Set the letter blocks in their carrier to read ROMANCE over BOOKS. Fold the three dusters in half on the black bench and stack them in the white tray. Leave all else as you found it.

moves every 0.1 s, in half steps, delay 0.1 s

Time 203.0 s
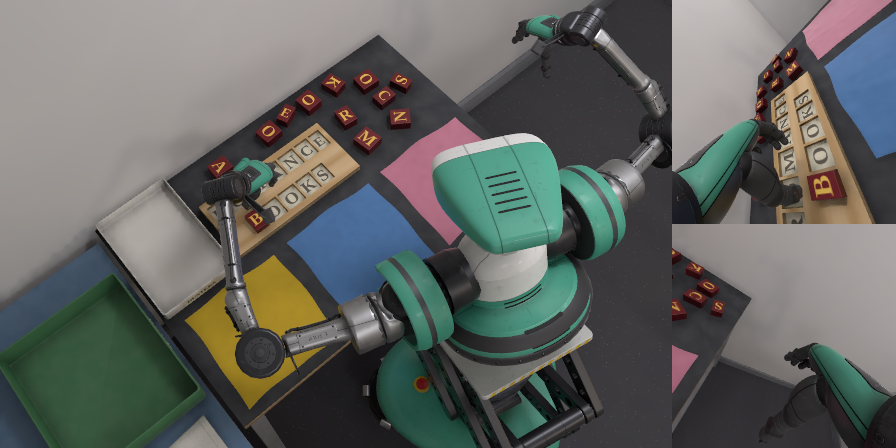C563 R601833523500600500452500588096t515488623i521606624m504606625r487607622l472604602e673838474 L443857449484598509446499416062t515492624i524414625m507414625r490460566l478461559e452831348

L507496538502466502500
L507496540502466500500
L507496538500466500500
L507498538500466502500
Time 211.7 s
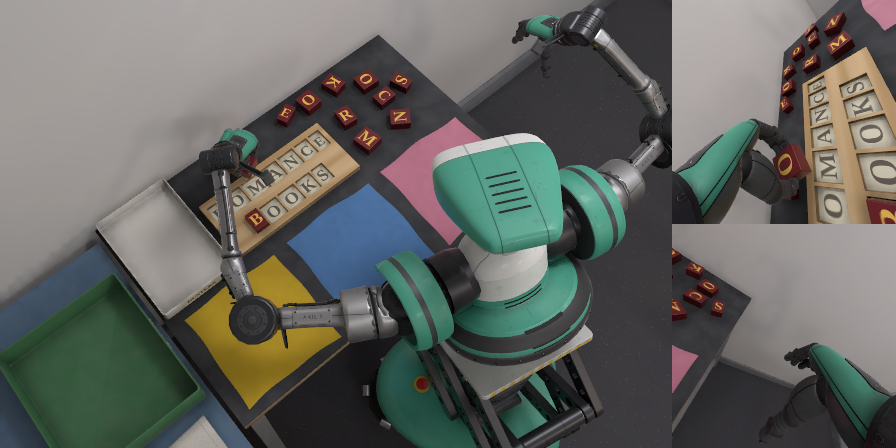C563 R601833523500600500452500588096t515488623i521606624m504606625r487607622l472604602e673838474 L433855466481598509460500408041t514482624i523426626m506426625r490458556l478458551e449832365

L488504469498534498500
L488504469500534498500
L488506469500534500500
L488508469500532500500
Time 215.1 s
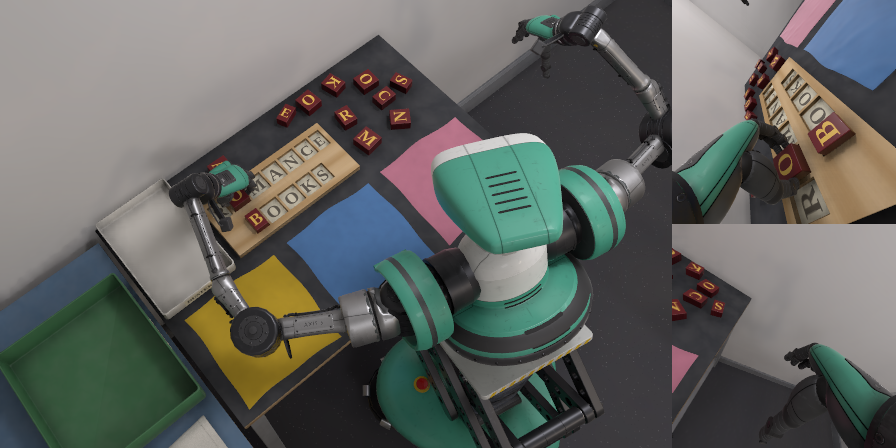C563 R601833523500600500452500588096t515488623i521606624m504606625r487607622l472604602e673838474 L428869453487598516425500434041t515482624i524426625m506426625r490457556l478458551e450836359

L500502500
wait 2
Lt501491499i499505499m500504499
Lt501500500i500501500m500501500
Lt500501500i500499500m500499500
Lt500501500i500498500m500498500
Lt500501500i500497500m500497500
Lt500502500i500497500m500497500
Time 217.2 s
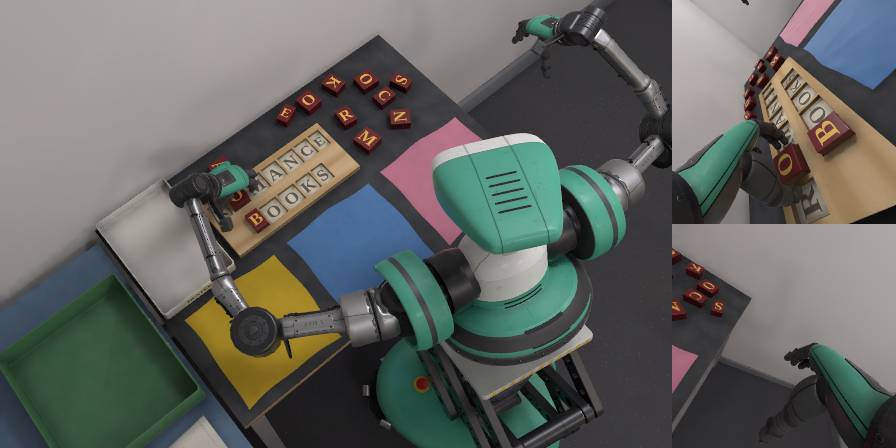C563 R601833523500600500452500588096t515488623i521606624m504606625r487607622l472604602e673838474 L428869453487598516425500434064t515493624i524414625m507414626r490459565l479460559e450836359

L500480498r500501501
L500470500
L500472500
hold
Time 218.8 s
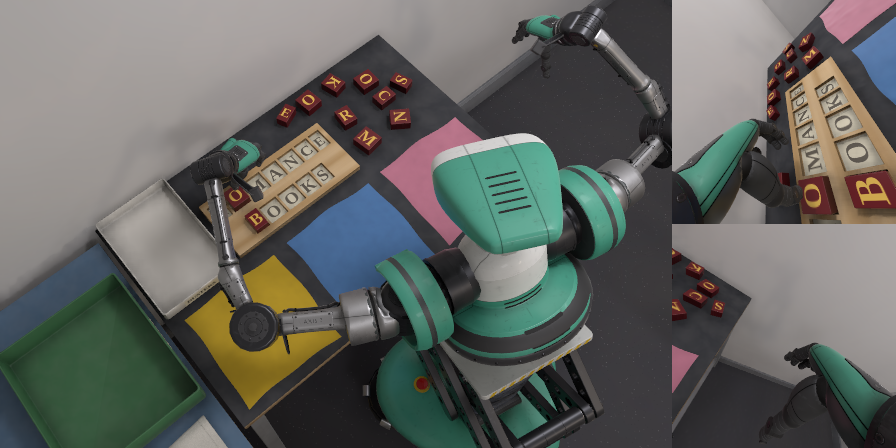C563 R601833523500600500452500588096t515488623i521606624m504606625r487607622l472604602e673838474 L436857462483598510449500414064t515493624i524414625m507414626r490460566l479461560e449833361

L524496524500468498500
L522496527500468498500
L520496529500466498500
L520496531500466498500
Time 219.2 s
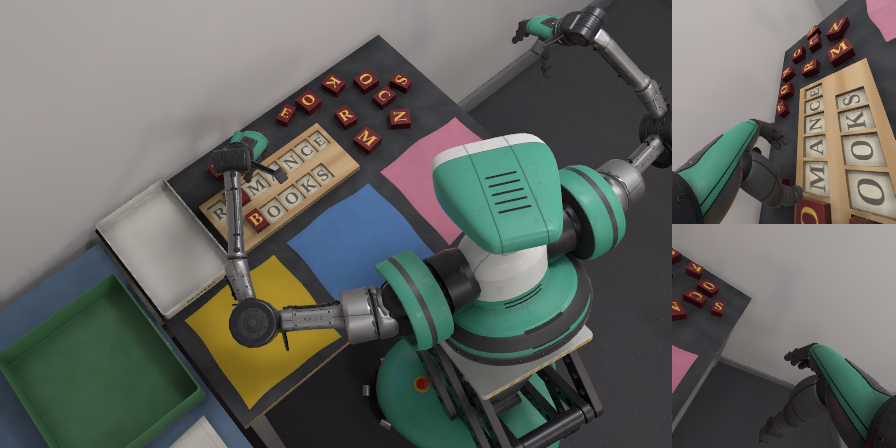C563 R601833523500600500452500588096t515488623i521606624m504606625r487607622l472604602e673838474 L440856467483598505472500404064t515493624i524414625m507414626r490460566l479461560e449833363

L520496529500468498500
L520498529500468500500
L520498529500466500500
L520498529500466498500e500490532
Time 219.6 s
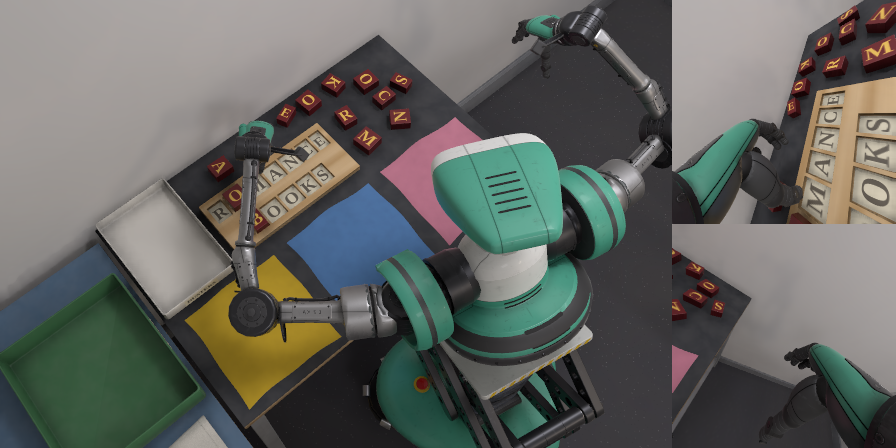C563 R601833523500600500452500588096t515488623i521606624m504606625r487607622l472604602e673838474 L445855474483599501497500400064t515493624i524414625m507414626r490460566l479461560e449833369

L518498531500468498500
L516498533500468498500
L514502533500466498500
L513502535500466500500
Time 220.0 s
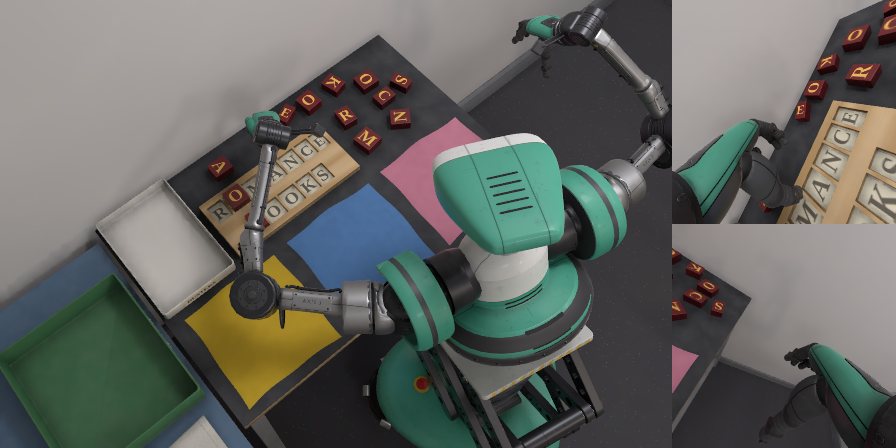C563 R601833523500600500452500588096t515488623i521606624m504606625r487607622l472604602e673837473 L448855480485599497522500402064t515493624i524414625m507414626r490460566l479461560e449831377

L514502535500468500500
L514500535502468500500
L514500535502466498500
L513502535500466498500
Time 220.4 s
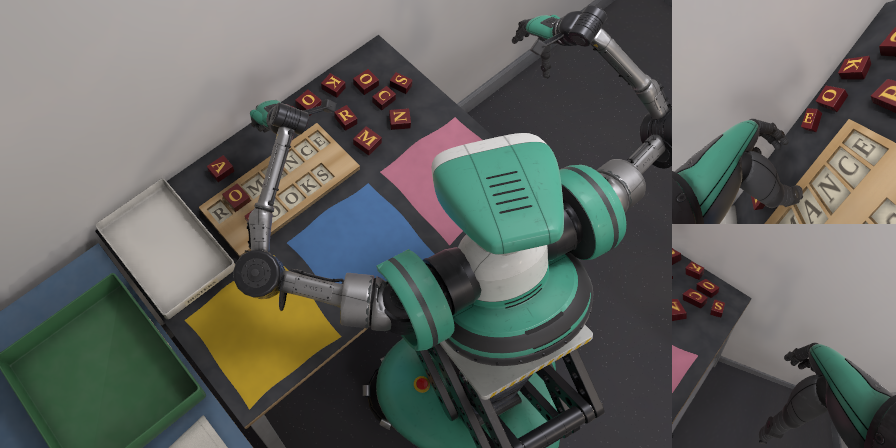C563 R601833523500600500452500588096t515488623i521606624m504606625r487607622l472604602e673838473 L451856488488599494546500411064t515493624i524414625m507414626r490460566l479461560e451831388

L513502537500468500500e516488555
L513504537502468500500
L511504537502468500500
L511502539502468500500
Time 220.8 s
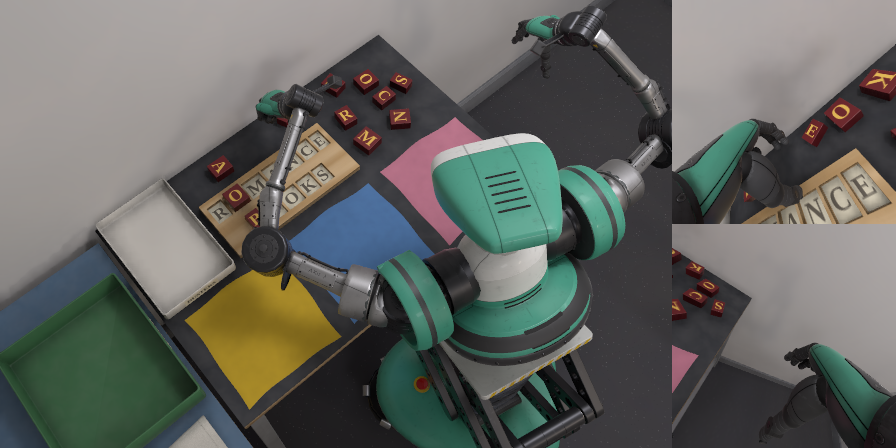C563 R601833523500600500452500588096t515488623i521606624m504606625r487607622l472604602e673839474 L454857496491599492566500425064t515493624i524414625m507414626r490460566l479461560e454829399

L511504539500466500500
L509504539500466498500
L509506539502468498500
L509514535502472500500
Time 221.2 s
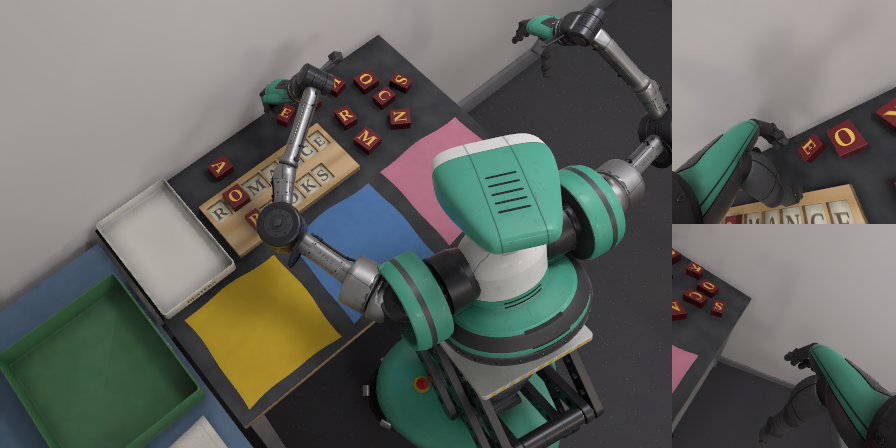C563 R601833523500600500452500588096t515488623i521606624m504606625r487607622l472604602e673838474 L456857505494599490583499444064t515493624i524414625m507414626r490460566l479461560e461828412

L510522529502478502500
L508528522500488502500
L505530514500496500500
L502522506
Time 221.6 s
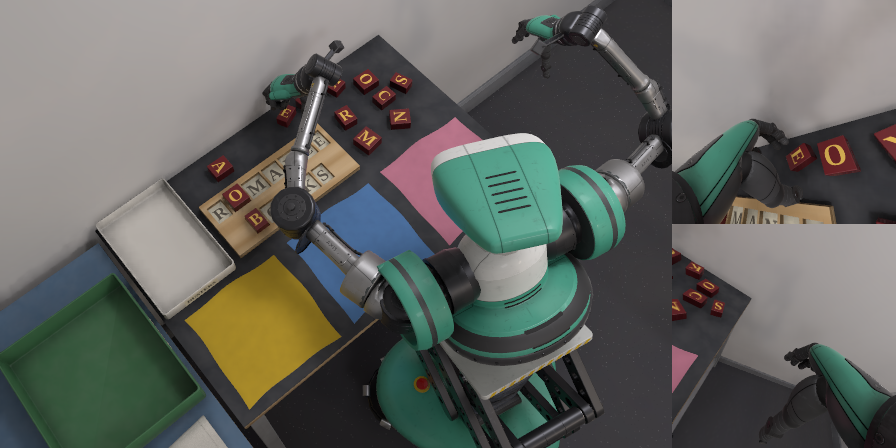C563 R601833523500600500452500588096t515488623i521606624m504606625r487607622l472604602e673838474 L458863511495599490590500456064t515493624i524414625m507414626r490460566l479461560e468829421

L502512502
L500506500
hold
hold
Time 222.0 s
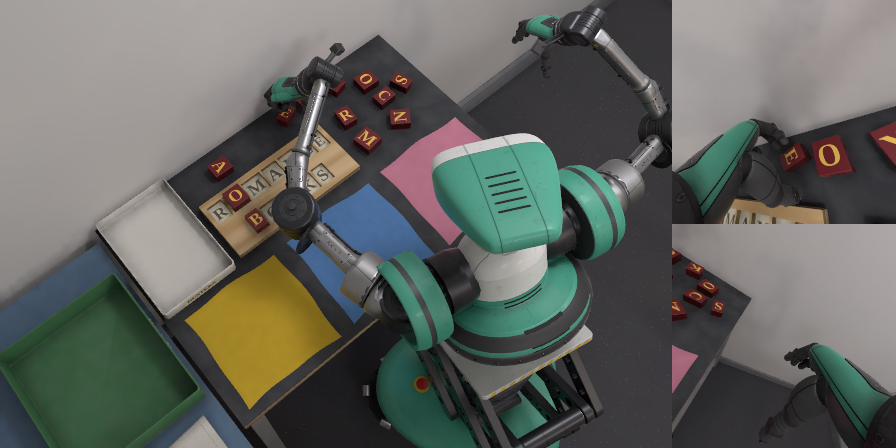C563 R601833523500600500452500588096t515488623i521606624m504606625r487607622l472604602e673838474 L458865511495599490590500456064t515493624i524414625m507414626r490460566l479461560e468831422

hold
L500500500
L500504500
L500508500
L500510500e498498496
L500510500
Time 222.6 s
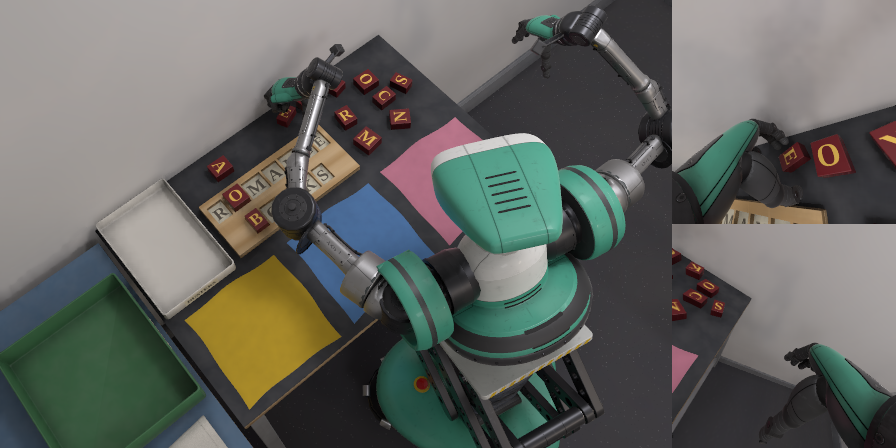C563 R601833523500600500452500588096t515488623i521606624m504606625r487607622l472604602e673838474 L458866511495599490590500456064t515493624i524414625m507414626r490460566l479461560e468831422

L500510500
L500512500
L500510500
L500510500
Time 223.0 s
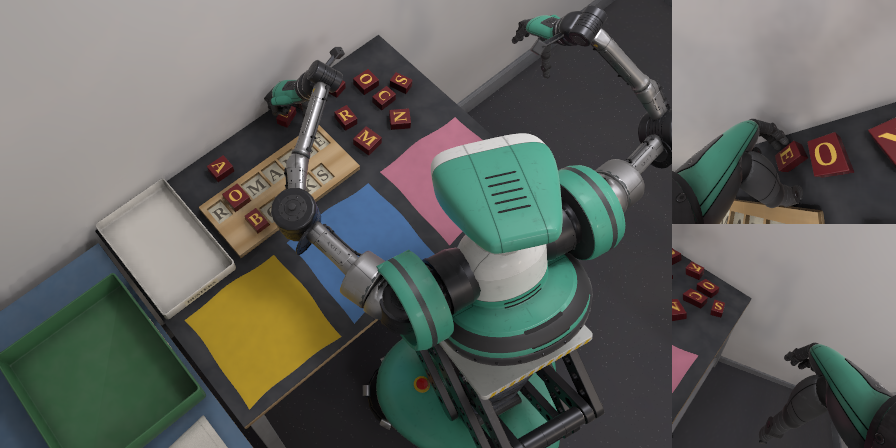C563 R601833523500600500452500588096t515488623i521606624m504606625r487607622l472604602e673839474 L458869512495599490590500456064t515493624i524414625m507414626r490460566l479461560e468832421

L500508500
L500508498
L500506498
L500504500
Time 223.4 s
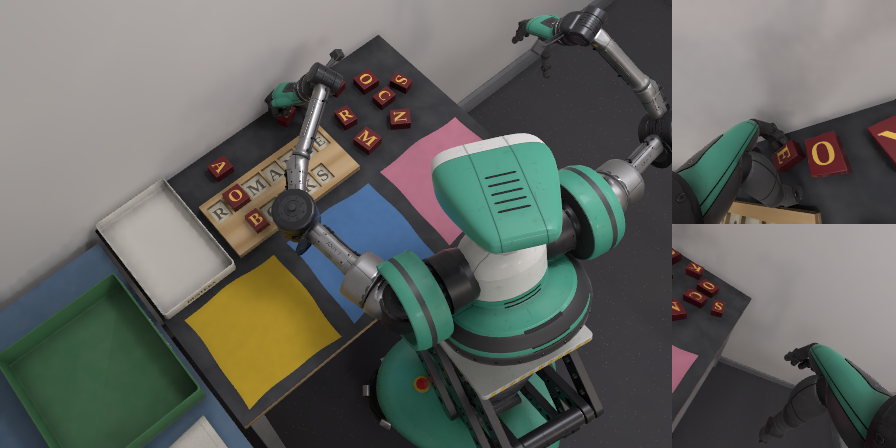C563 R601833523500600500452500588096t515488623i521606624m504606625r487607622l472604602e673839474 L458871512495599490590500456064t515493624i524414625m507414626r490460566l479461560e468832421

hold
L502500500
hold
hold
Lt500497500i500503500m500504500
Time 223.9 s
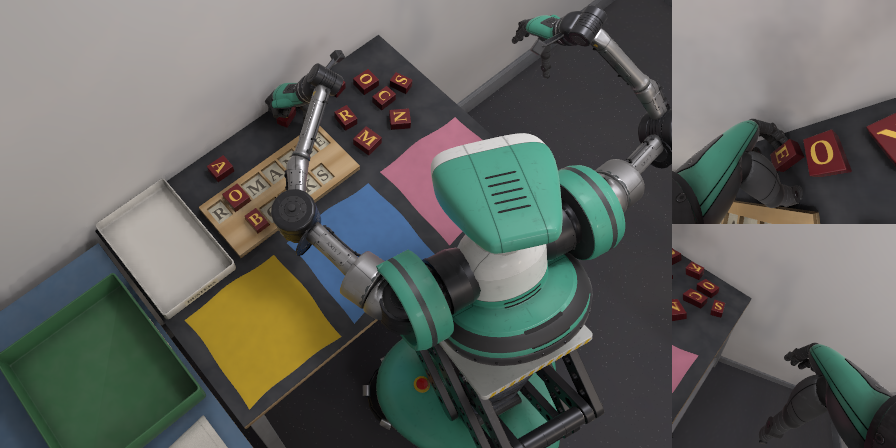C563 R601833523500600500452500588096t515488623i521606624m504606625r487607622l472604602e673839474 L458872512495599490590500456064t515493624i524414625m507414626r490460566l479461560e468833421

Lt500491500i500509500m500509500
Lt500488500i500512500m500512500
Lt500489500i500512500m500513500
Lt500490500i500512500m500513500
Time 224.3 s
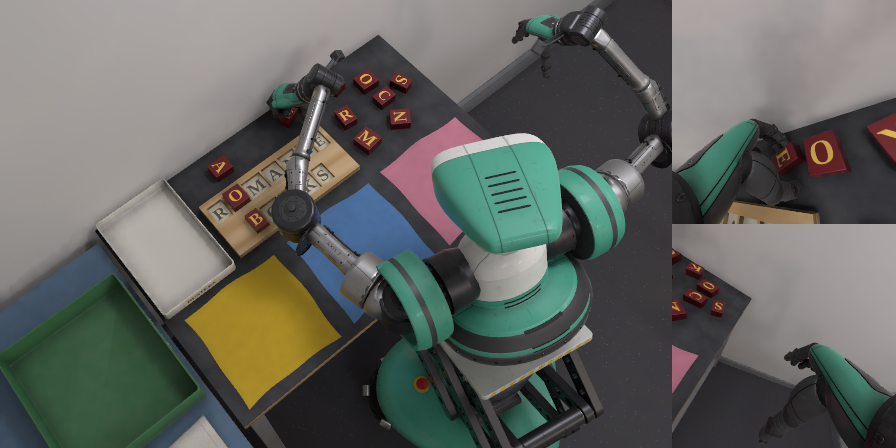C563 R601833523500600500452500588096t515488623i521606624m504606625r487607622l472604602e673839474 L458872512495599490590500456045t515484625i524424625m507424626r490460566l479461560e468833421

Lt500490500i500512500m500512500
Lt500490500i500506500m500506500
Lt500497500i500503500
Lt501494498i499503499m500504498r500500499l500500499
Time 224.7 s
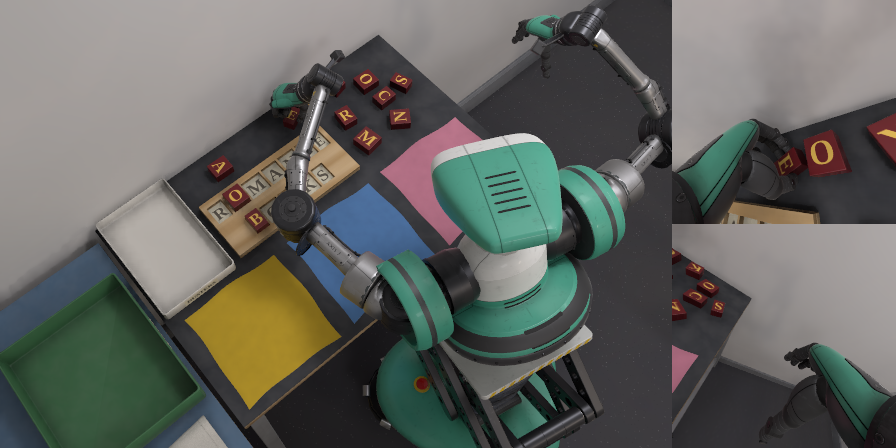C563 R601833523500600500452500588096t515488623i521606624m504606625r487607622l472604602e673839474 L458872512495599490590500456027t515476625i524434626m507434626r490460566l479461560e468833421

Lt501488497i499507498m499507497r500500497l501500497
Lt502483495i498509497m499509496
Lr500500497l501499497
Lt501482495i499510497m500510496r500500497l501499497
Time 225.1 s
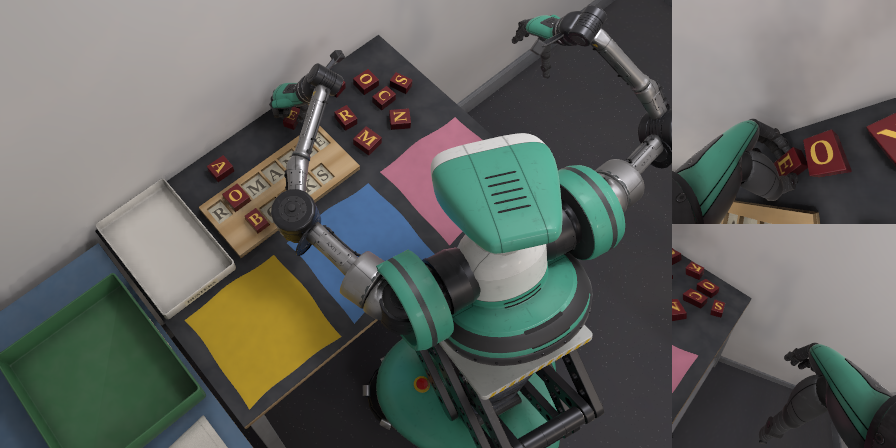C563 R601833523500600500452500588096t515488623i521606624m504606625r487607622l472604602e673839474 L458872512495599490590500456025t515475624i524435625m506435625r491460564l479461557e468833421

Lm500510497
Lr500500497l500500498
Lr500500497l500500498
hold
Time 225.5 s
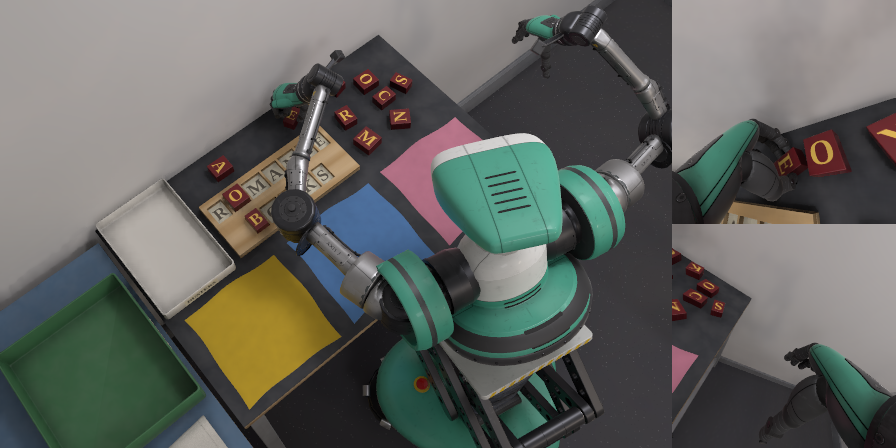C563 R601833523500600500452500588096t515488623i521606624m504606625r487607622l472604602e673839474 L458872512495599490590500456025t515475624i524435625m507436626r491460560l479460554e468833421

Lr499499498l500499498
hold
hold
Lr500499499l500499499
hold
hold
Lr500499499
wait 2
L502482498r500499499
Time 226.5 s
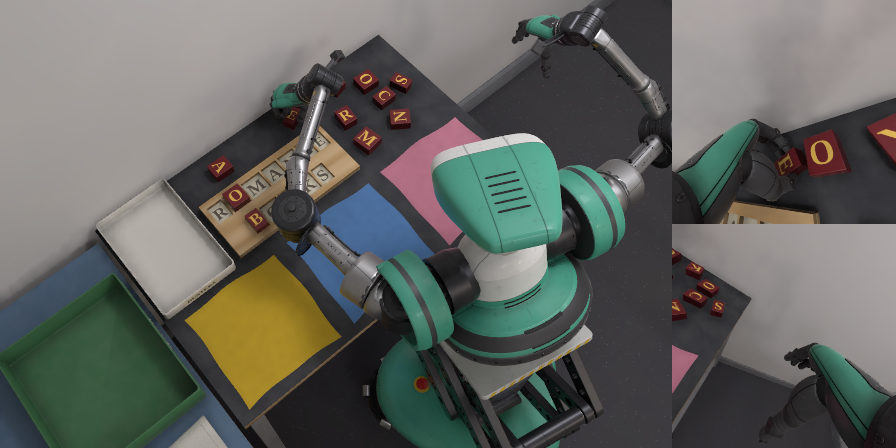C563 R601833523500600500452500588096t515488623i521606624m504606625r487607622l472604602e673839474 L458872512495599490590500456025t515475624i524435625m507436626r490458556l478458551e468833421

L502462496
L506440494500496500500
L509432491500490500500
L513450487500482500500
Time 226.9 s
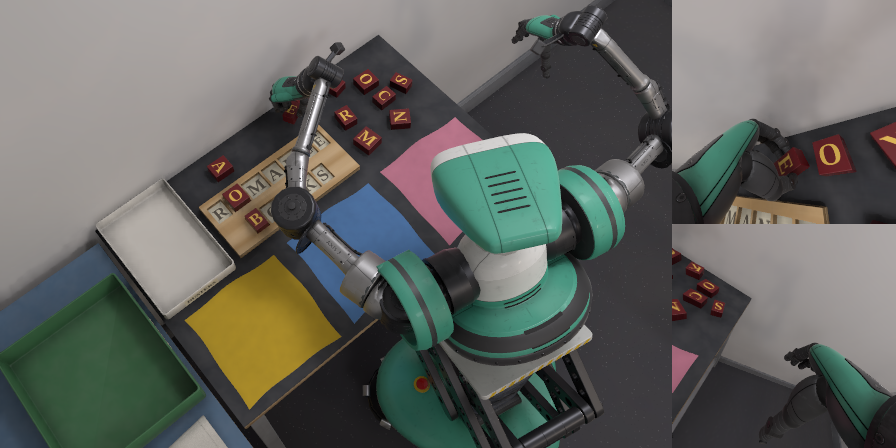C563 R601833523500600500452500588096t515488623i521606624m504606625r487607622l472604602e673839474 L459862511496599491591500458025t515475624i524435625m507436626r490457556l478458551e468830421

L515474483500472500500
L515488483500468500500e515488513
L515492483500466500500e517488515
L517492483500466500500e517492515
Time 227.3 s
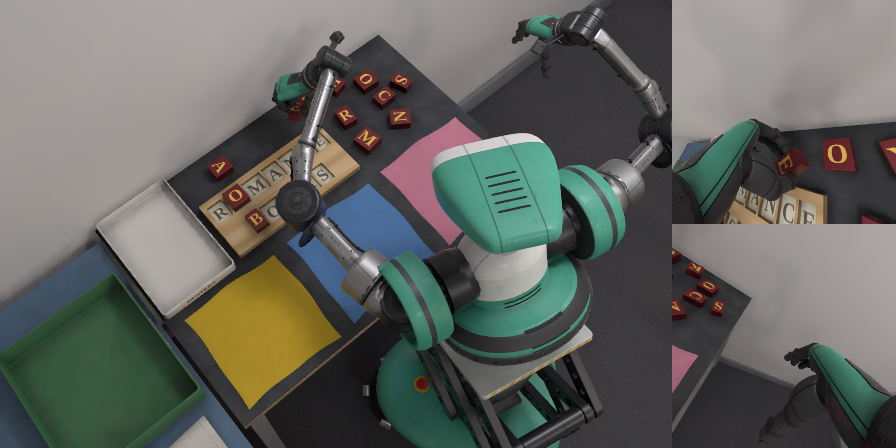C563 R601833523500600500452500588096t515488623i521606624m504606625r487607622l472604602e673838474 L462857507498600490597500477025t515475624i524435625m507436626r490457556l478458551e471827424

L517496483498468500500e517490515
L515496483498468500500e515482511
L517496483500468500500e515466509
L517498483500466500500e519456507
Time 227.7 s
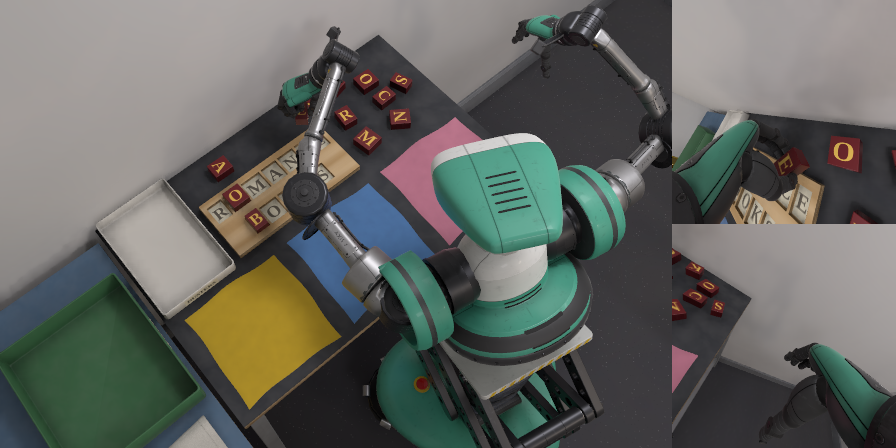C563 R601833523500600500452500588096t515488623i521606624m504606625r487607622l472604602e673838474 L466856504500600490600500502025t515475624i524435625m507436626r490457556l478458551e474824426

L517496483498466500500e522456504
L515500481498468498500e523458508
L515502483500468498500e523460506
L515502483500466500500e524464504
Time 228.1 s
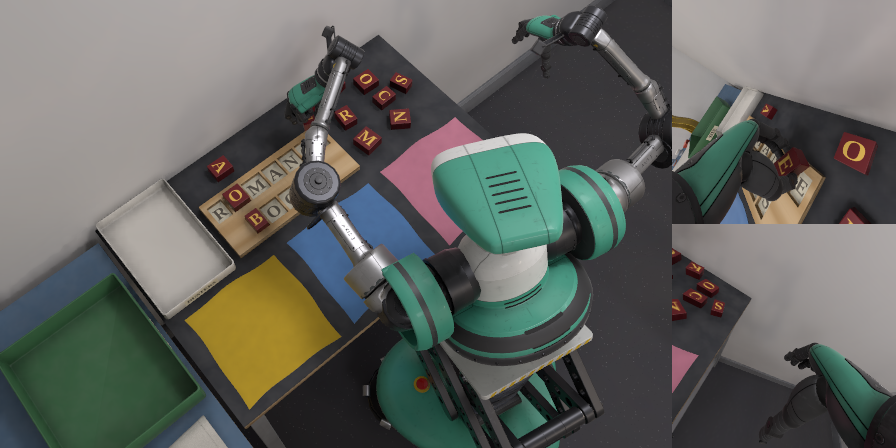C563 R601833523500600500452500588096t515488623i521606624m504606625r487607622l472604602e673838474 L469857500503599490596500527025t515475624i524435625m507436626r490457556l478458551e478815428

L517504483500466500500e523476506
L517504483500468500500e520478505
L515508483500468500500e521480509
L513516483500472498500e512490505
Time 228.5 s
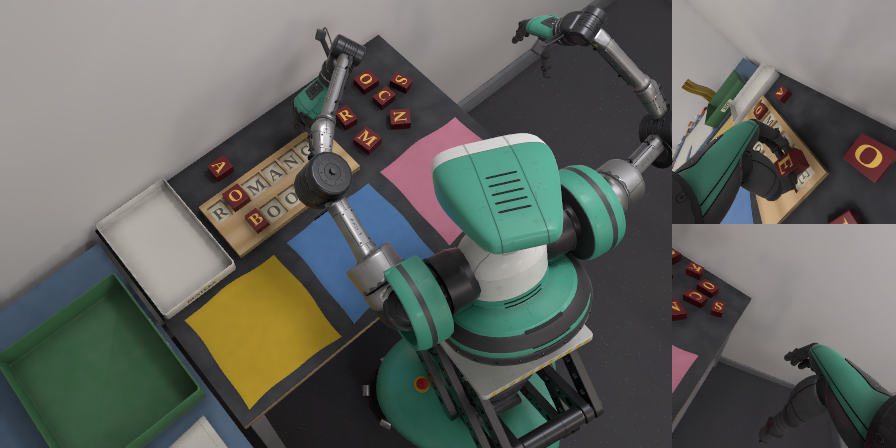C563 R601833523500600500452500588096t515488623i521606624m504606625r487607622l472604602e673838474 L473858496505600492587500550025t515475624i524435625m507436626r490457556l478458551e483808429

Re500500500 L513522485498478498500e506500504
L509528489498486498500e504502504
L506532496500494500500
L502520498
